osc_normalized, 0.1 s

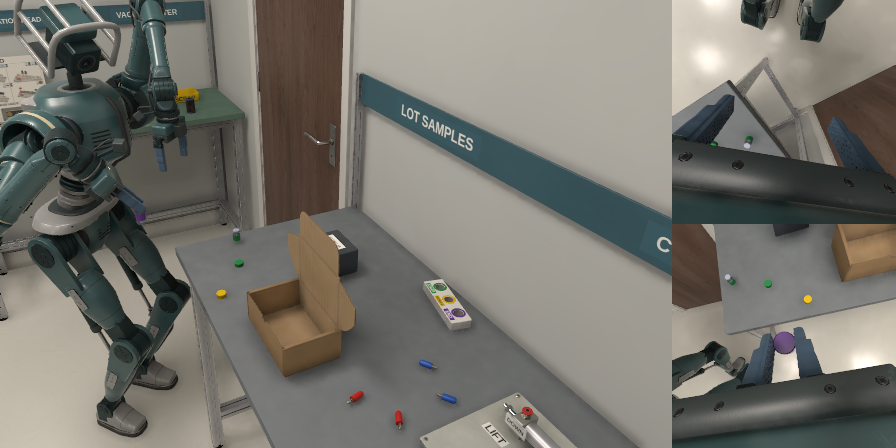R 414 -334 269, 45 42 -79, 68 -73 0, 24. L 287 35 214, 0 0 -100, 0 100 0, 110. Base. Camera 1134 -1287 864, -22 84 -50, 96 26 2

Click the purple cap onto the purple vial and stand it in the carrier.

[0.000, 0.000, 0.000, 0.000, 0.000, 0.000, 1.00, 0.000, 0.000, 0.000, 0.000, 0.000, 0.000, -1.00, -0.007, -0.025, 0.008]
